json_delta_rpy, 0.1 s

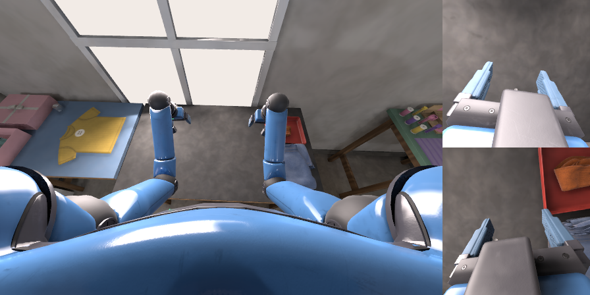R 554 -199 172, 30 2 -95, -4 -100 -4, 90. L 575 210 171, 33 -8 -94, -1 -100 8, 82. Base. Head 0 62. Camera 95 0 783, 47 0 -88, 0 -100 0

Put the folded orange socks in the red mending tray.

{"right": {"position": {"x": -3.5, "y": 13.6, "z": 0.2}, "rotation": {"roll": -0.1, "pitch": -0.5, "yaw": 0.2}}, "left": {"position": {"x": -2.2, "y": 1.8, "z": 0.3}, "rotation": {"roll": 0.2, "pitch": -0.3, "yaw": 0.0}, "grip": 0.92}}
